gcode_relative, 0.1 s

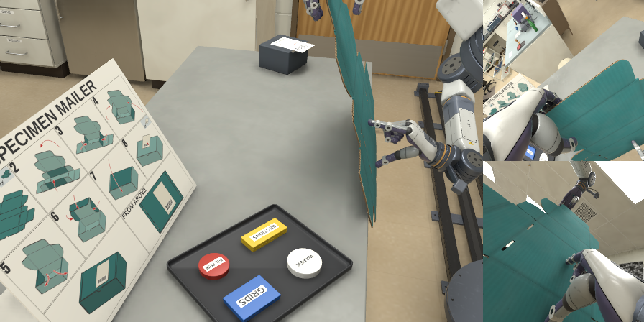R 516 39 776, 96 5 -28, 28 1 96, 74, tips 14 -15 121, 15 105 124, 6 44 75, -10 40 66, -21 39 60. L 636 129 1111, -17 -1 -99, -99 -4 17, 56, tips 15 -13 125, 21 -83 125, 4 -85 125, -12 -85 121, -28 -86 109. Base. Camera 564 1031 1374, 23 -79 -57, -96 -28 0

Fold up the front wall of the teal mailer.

T1 G91 G1 X0.5 Y-0.3 Z0.1 A0.0 B3.0 C-0.2 S74.2
T2 G91 G1 X-11.2 Y-0.7 Z-1.3 A0.0 B-0.8 C0.0 S52.7
T2 M100 (thumb) 0.1 -1.8 -0.5
T2 M100 (index) 0.0 1.2 0.1
T2 M100 (ring) 0.0 1.1 0.0
T2 M100 (little) 0.0 1.5 0.0
